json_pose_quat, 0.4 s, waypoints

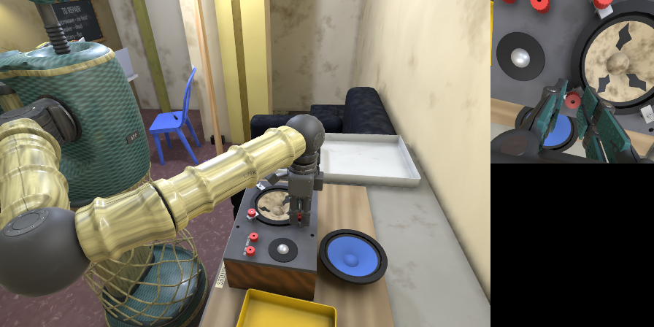R 791 -140 1036, 0 0 -100, -6 100 0, 27. Base. Camera 854 -664 1551, -30 78 -56, 95 31 -8
{"arm": {"position": [0.791, -0.140, 1.036], "rotation": [0.000, 0.031, -1.000, 0.002], "gripper": 0.027}, "base": [0.000, 0.000, 0.000]}

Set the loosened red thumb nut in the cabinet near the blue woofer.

{"arm": {"position": [0.791, -0.139, 1.035], "rotation": [0.002, -0.371, -0.929, 0.001]}}
